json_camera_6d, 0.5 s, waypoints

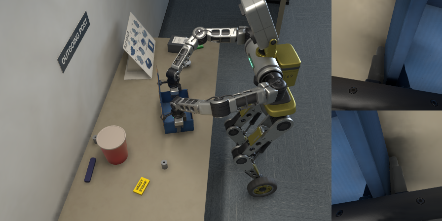R 56 -69 2072, 8 68 73, -8 -73 68, 11. L 74 104 1899, 7 67 73, -8 -73 68, 9. Base. Camera 1501, -8 -67 -73
{"right": {"position": [0.056, -0.069, 2.072], "rotation": [-0.994, 0.107, 0.003, -0.076, -0.726, 0.683], "gripper": 0.011}, "left": {"position": [0.074, 0.104, 1.899], "rotation": [-0.995, 0.105, -0.004, -0.080, -0.730, 0.678], "gripper": 0.009}, "base": [0.000, 0.000, 0.000]}

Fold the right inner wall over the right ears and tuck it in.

{"right": {"position": [0.059, -0.060, 2.085], "rotation": [-0.994, 0.111, 0.005, -0.080, -0.751, 0.656], "gripper": 0.022}, "left": {"position": [0.074, 0.104, 1.900], "rotation": [-0.994, 0.110, 0.008, -0.076, -0.730, 0.679], "gripper": 0.000}, "base": [0.000, 0.000, 0.000]}
